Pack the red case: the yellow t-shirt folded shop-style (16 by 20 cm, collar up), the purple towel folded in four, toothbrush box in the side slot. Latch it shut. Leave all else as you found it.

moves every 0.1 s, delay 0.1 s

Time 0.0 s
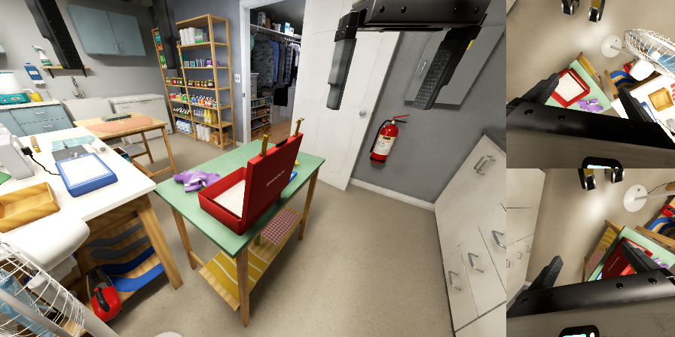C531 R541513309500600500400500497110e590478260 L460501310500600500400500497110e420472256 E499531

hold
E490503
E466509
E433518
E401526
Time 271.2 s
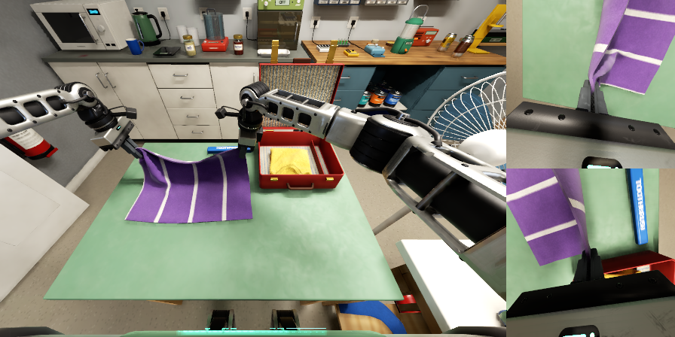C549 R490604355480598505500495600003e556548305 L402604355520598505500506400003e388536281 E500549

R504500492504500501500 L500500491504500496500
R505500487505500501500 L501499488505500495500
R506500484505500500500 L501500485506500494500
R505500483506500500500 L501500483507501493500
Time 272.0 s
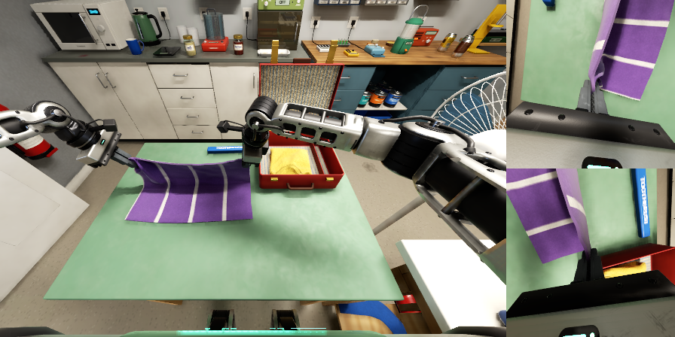C549 R494604342479595522500477597003e573551302 L403604343535591522500524403003e375536259 E500549

R503507481508500500500 L501507483507501497500
R503509482508500500500 L500509483508501497500
R502510483507500500500 L500510483507501497500
R501510484506500500500 L500510483506501497500
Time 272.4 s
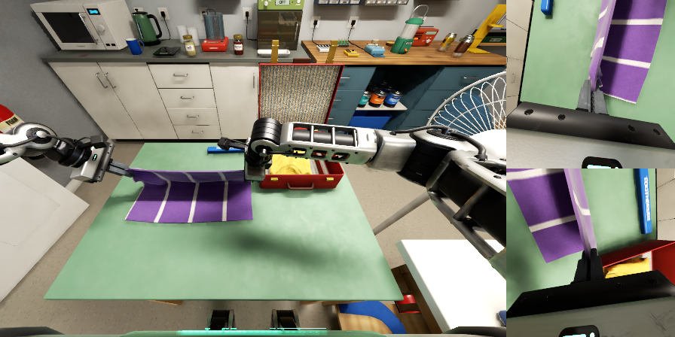C549 R495608334479592533500466594003e577554300 L403608335540586532500534406003e372536249 E500549

R502512485506500500500 L500511484506500498500
R501513485505500500500 L500513484505500499500
R501514485505500500500 L500514485505501500500
R501516486505500499500 L500515486505500500500
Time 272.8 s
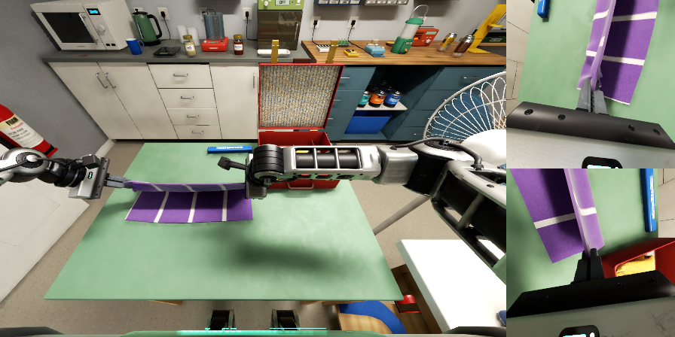C549 R495612328478589540500459591003e579557298 L403612329542583537501541409003e371535244 E500549

R501516487505500499500 L500516487504500499500
R500517488504500500500 L500517488504500499500
R500517490503500500500 L500517490503500500500
R500516492502500500500 L500516492502500500500
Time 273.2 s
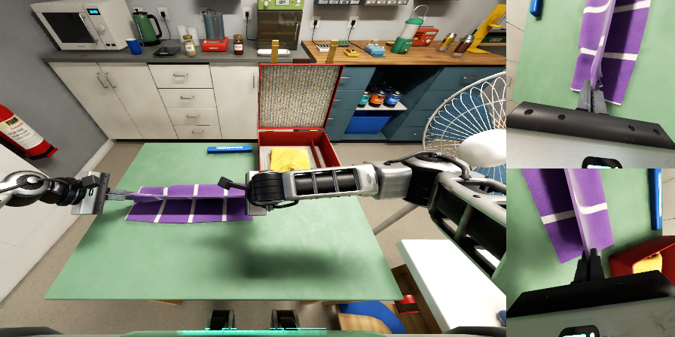C549 R496620321479586546500453588003e579564295 L403620322543579543501547412003e370535240 E500549

R500514493502500500500 L499514494502500500500
R500511495 L499510496
R500506497501500500500 L500506497501500500500
hold
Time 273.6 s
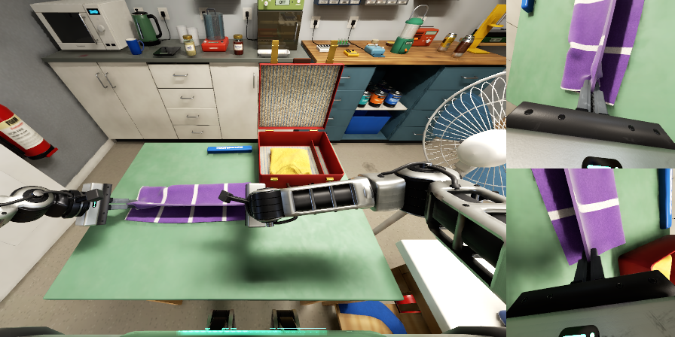C549 R495626319479585548500451587003e578567294 L403626320543579545501549413003e370536240 E500549

R500501500
L500500500
hold
hold
R500500500500500500517 L500500500501500500517
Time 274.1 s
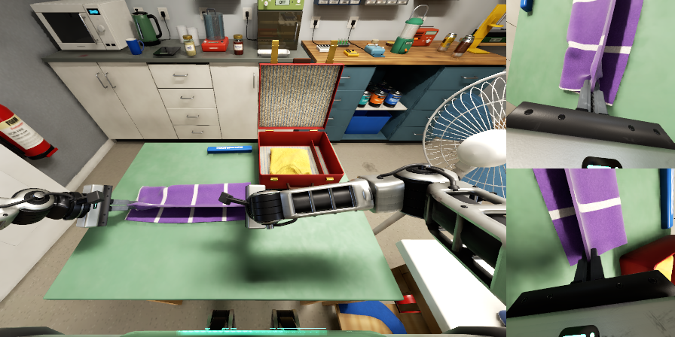C549 R495626319479585548500451587003e578567294 L403626319543578545501549413003e370536240 E500549

hold
hold
hold
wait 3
R500500495499500500500 L500500495499500501500
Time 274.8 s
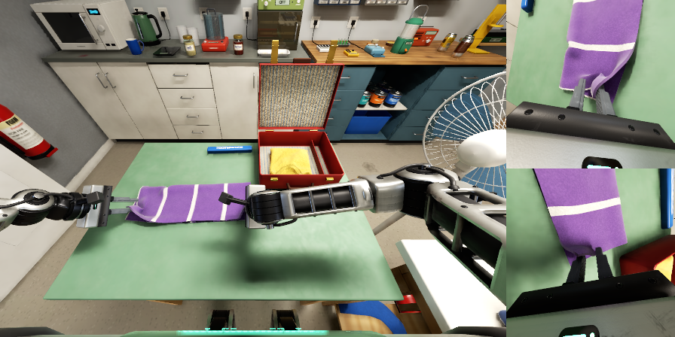C549 R495626319479585548500451587020e578567294 L403626319543578546501550413020e370536240 E500549

R500500489497500500500 L500500490497499503500
R501499483495500499500 L499499484495499504500
R501498479493500499500 L497498478493498505500
R501494475489501498500 L496495475491497506500
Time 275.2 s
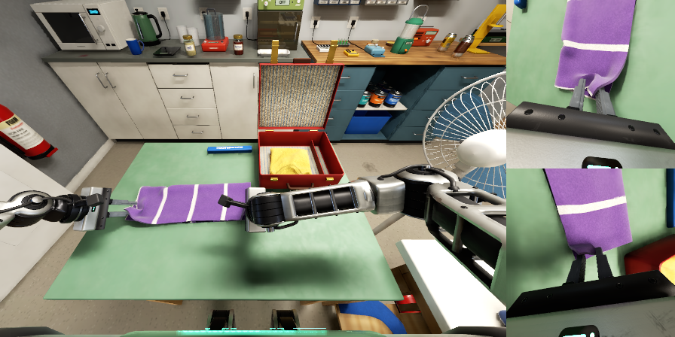C549 R496626314479587544500454589020e578567293 L403626315539581543500546411020e370535238 E500549

R502490475487502497500 L496490476489497506500
R503486484489506498500 L496487484490494505500
R504485494491511499500 L495485493492490503500
R505484498492514500500 L495484497493489502500
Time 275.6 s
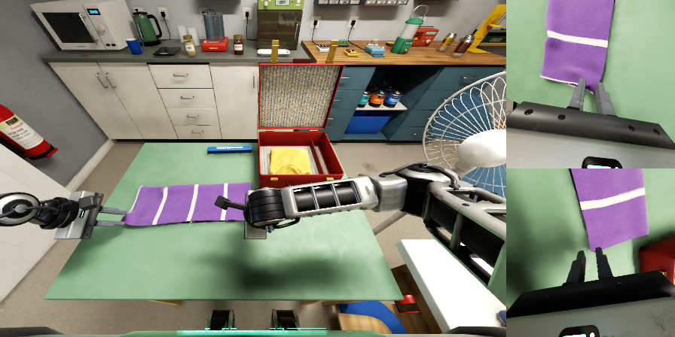C549 R497621305484594529505471596020e577566294 L401621306528590532504532405020e370530231 E500549

R506483499492515500500 L495484498493489503500
R507482499492515499500 L496485499494488503500
R507483499493514499500 L497486499494488502500
R507485499494514500500 L497488500494487501500
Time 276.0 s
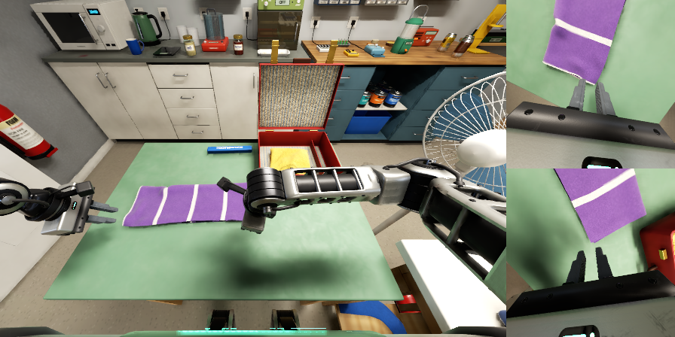C549 R499613304490597520527483595020e577564295 L399614305519594527520523405020e370528229 E500549

R508487500494514500500 L497490501494486501500
R510488501495513499500 L497492502494486501500
R511488502496513499500 L497493504494485500500
R512489503496513499500 L497493506494485500500
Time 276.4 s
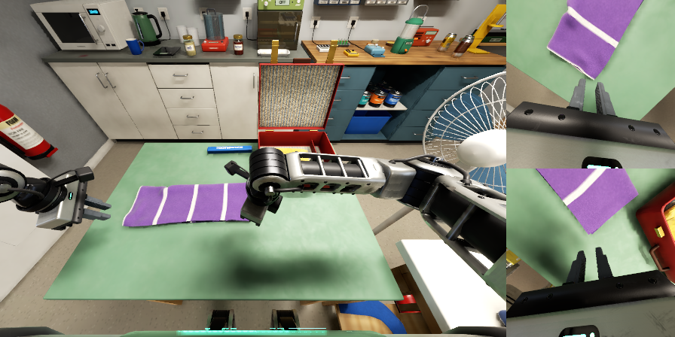C549 R503607304494599514546490588020e578563295 L397610305513597521540515409020e370529230 E500549

R514489504496513499500 L498493507494485500500
R515490504496513499500 L498494509495485500500
R515490504496513500500e511488501 L498494509495485501500
R515491505496514499500e513482503 L498495510494485501500
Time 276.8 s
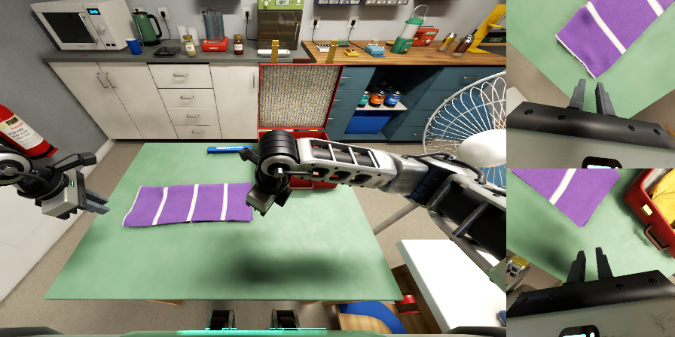C549 R509603305497600509561494579020e581562295 L396607308509598516558508419020e370530234 E500549

R516491505496514499500e511486501 L498496510494485500500
R516492505496513499500e511493498 L498497510494485500500
R515492504496513500500e512490498 L499498509495485501500
R515493504497514500500e513486498 L500499509496485501500
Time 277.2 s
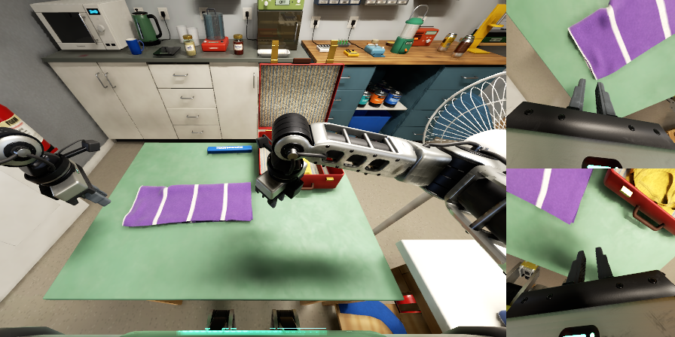C549 R517598308500600503578499563020e588555295 L395605313505600508577501436020e370534243 E500549

R515494503498515500500e513489497 L500500509497484500500
R515494503499515500500 L499501509497484500500e502502514
R515494504500516500500 L499501509498484501500e502500512
R516495504500516500500 L500500510499484501500
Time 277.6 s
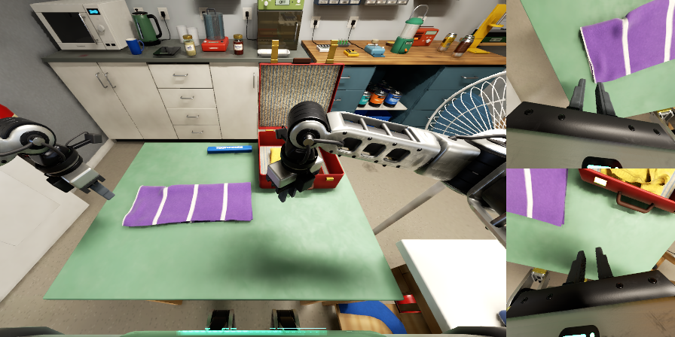C549 R522596309500600500589500546020e592552294 L395605316503600504589499454020e371535247 E500549

R516496503500516500500 L500502509498484500500
R516495504500516499500 L500502509498484500500
R516496504499516499500 L500503509498485501500
R515497503500514500500 L500504509499486501500
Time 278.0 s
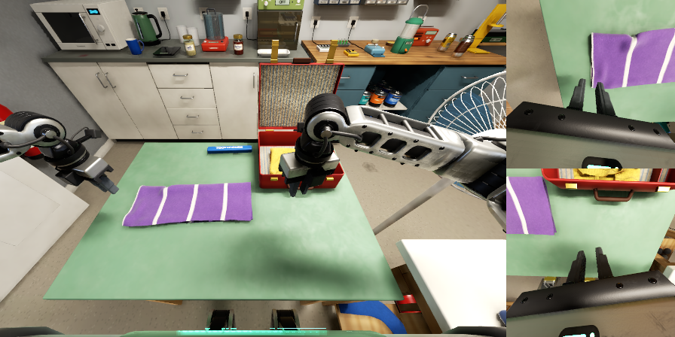C549 R529594311500600500597500523020e598550291 L395606321502600502597499477020e372536252 E500549

R514498502500513500500 L501504508499487501500
R511498502500510500500 L500503506499490500500
R507499501500507500500 L500502505499493500500
R504499501
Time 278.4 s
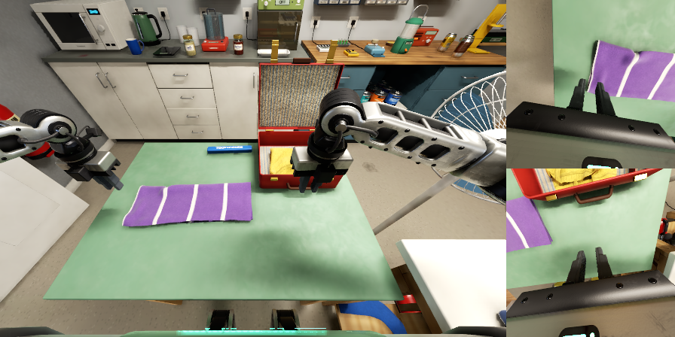C549 R535592312500600500600500503020e602550287 L395607324501600500600499497020e374537256 E500549

R501500500500501500500 L500500501500499500500
R500500500
hold
L500501500500500500514
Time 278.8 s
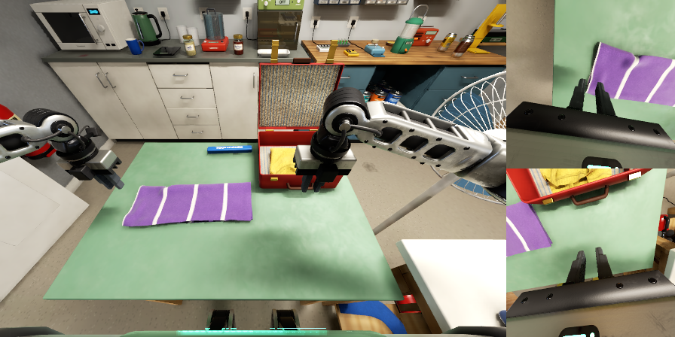C549 R536592312500600500600500500020e603550287 L395607325501600500600499500020e374537257 E500549

L501504500
L502508499500500498500
L502513499500500497500
L502517499500500496500
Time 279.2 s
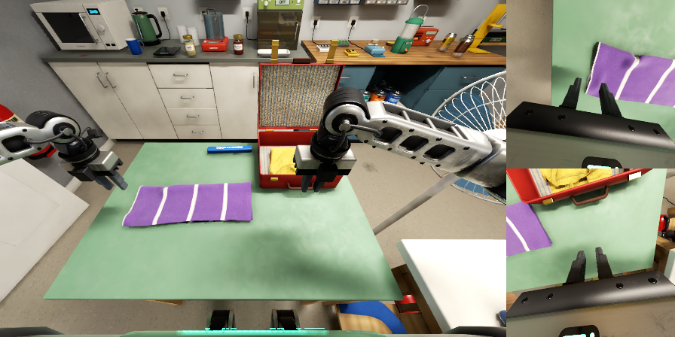C549 R536592312500600500600500500020e603550287 L396609325502600500600498500034e374538257 E500549

L503521499500500495500
L503523499501500495500
L503523499501500496500
L504522499500500497500
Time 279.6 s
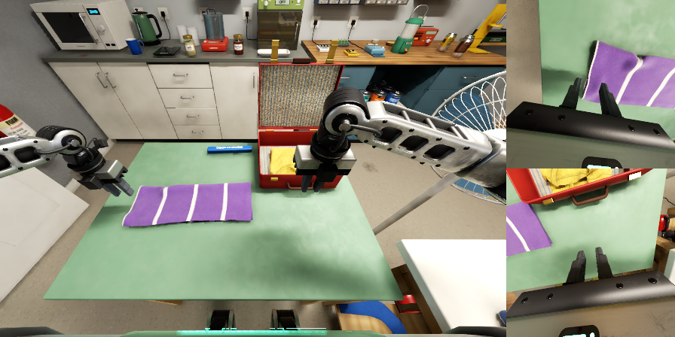C549 R536592312500600500600500500020e603550287 L397619324509600500600491500034e375541258 E500549

L503521499500500498500
L502519500
L501515500
L501510500
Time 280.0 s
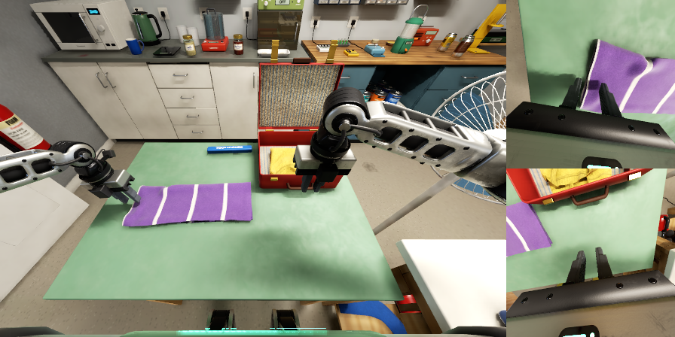C549 R536592312500600500600500500020e603550287 L398627324512599500599488500034e376544260 E500549

L500505499
hold
hold
hold
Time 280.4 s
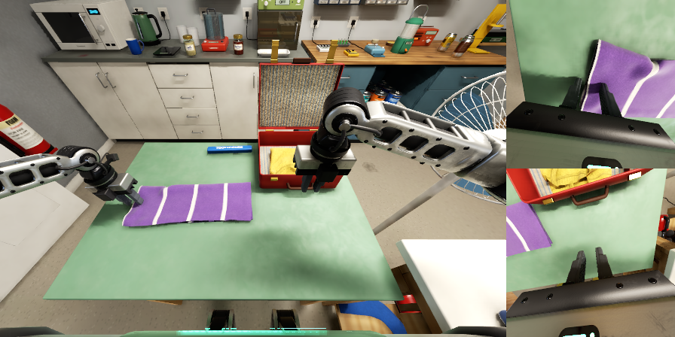C549 R536592312500600500600500500020e603550287 L398630324512599500599488500034e376545260 E500549

L500501500
L501504500
L501506500
L501506500500500499500
L501506500
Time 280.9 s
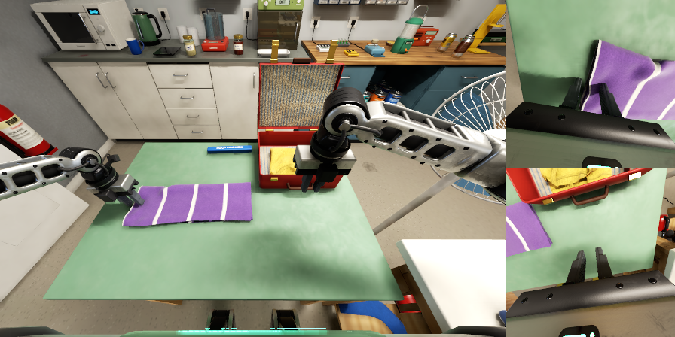C549 R536592312500600500600500500020e603550287 L398632324512599500599488500033e377545261 E500549

L500504500
hold
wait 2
L500503500500500500492
hold
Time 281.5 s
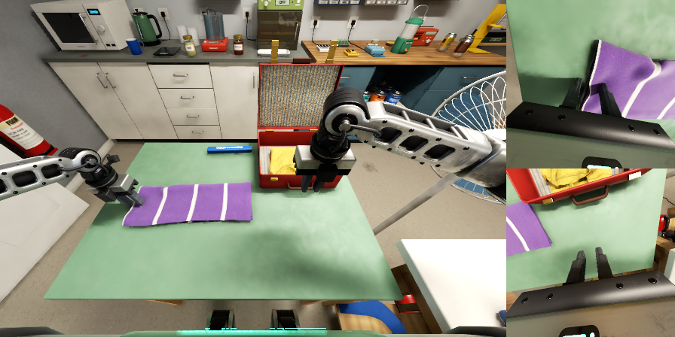C549 R536592312500600500600500500020e603550287 L398632324513599500599487500033e377545261 E500549

hold
L499504500500500501492
hold
L500504499499500501492
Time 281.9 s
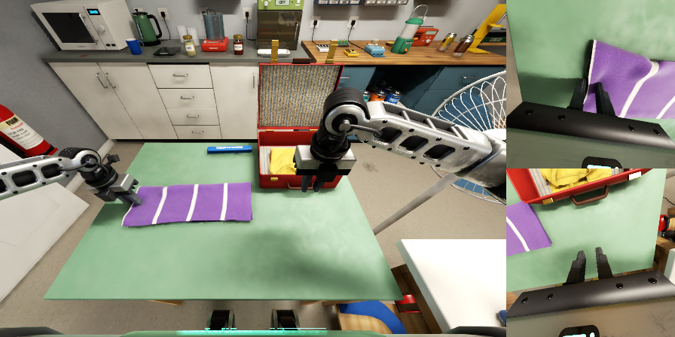C549 R536592312500600500600500500020e603550287 L398631324513599501599487500019e377545261 E500549

hold
L499504499499500500495
hold
L499504499500500500497
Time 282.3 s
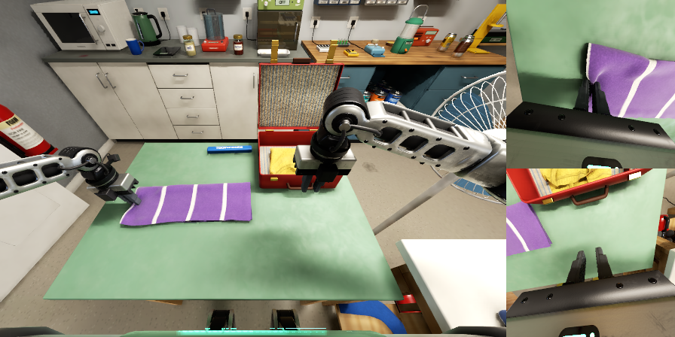C549 R536592312500600500600500500020e603550287 L398631324513599500599487500008e377545261 E500549

hold
hold
L499504498499500501500
L499504498499500501497
hold
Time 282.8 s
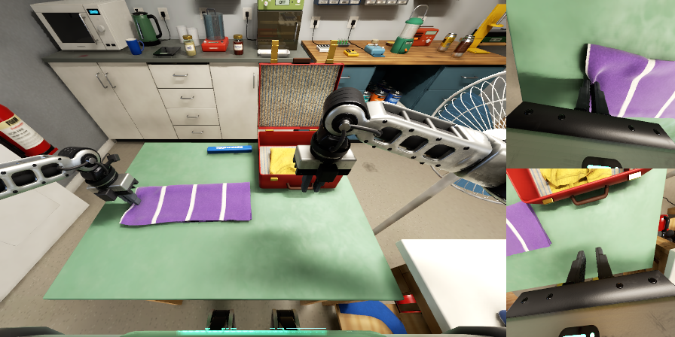C549 R536592312500600500600500500020e603550287 L399631324513599501599487500005e377545261 E500549

hold
L499502499
L500499499499499499500
L501495499499499498500
L501491499500500498500
